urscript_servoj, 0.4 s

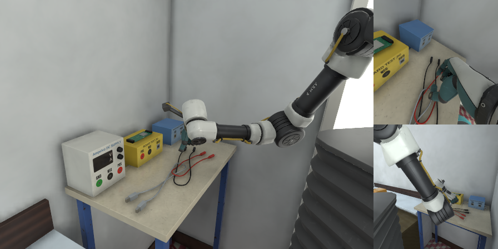R joints 2 29 97 -12 -107 124, 347 -515 68, 21 -18 -96, -56 -83 3, 16, tips 17 24 106, 17 68 107, 6 43 74, -10 40 66, -21 39 59. Torso joints 378. Camera 545 250 442, -24 -91 -33, -97 24 4
servoj([0.0358, 0.4990, 1.6908, -0.2159, -1.8671, 2.1600])
rq_move(212)
set_thumb([0.017, 0.024, 0.106])
set_index([0.017, 0.068, 0.107])
set_middle([0.006, 0.043, 0.074])
set_ring([-0.010, 0.040, 0.066])
set_little([-0.021, 0.039, 0.059])
set_torso([0.378])

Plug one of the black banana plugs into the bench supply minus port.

servoj([-0.0181, 0.6666, 1.6185, 0.0320, -1.9322, 2.4955])
rq_move(207)
set_index([0.016, 0.070, 0.108])
